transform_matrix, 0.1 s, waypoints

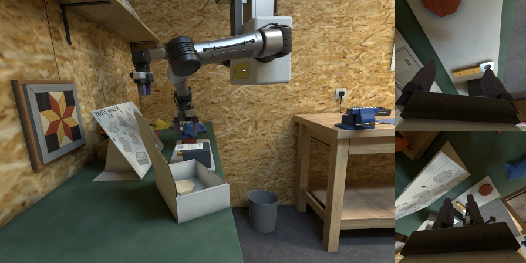R 552 -150 306, 0 0 -100, -67 -74 0, 30. L 371 -12 115, 0 1 -100, -78 63 1, 94. Base. Camera 528 1013 343, -20 -95 -22, -98 21 -6
right matrix: 0.740 -0.673 0.000 0.552 -0.673 -0.740 -0.002 -0.150 0.001 0.001 -1.000 0.306; gripper: 0.030
left matrix: -0.630 -0.776 -0.003 0.371 -0.776 0.630 0.008 -0.012 -0.004 0.007 -1.000 0.115; gripper: 0.094
base: 0.000 0.000 0.000

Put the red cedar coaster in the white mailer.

right matrix: 0.748 -0.664 -0.002 0.552 -0.664 -0.748 0.002 -0.149 -0.003 0.000 -1.000 0.306
left matrix: -0.794 -0.608 0.001 0.348 -0.608 0.794 0.004 -0.114 -0.003 0.003 -1.000 0.083
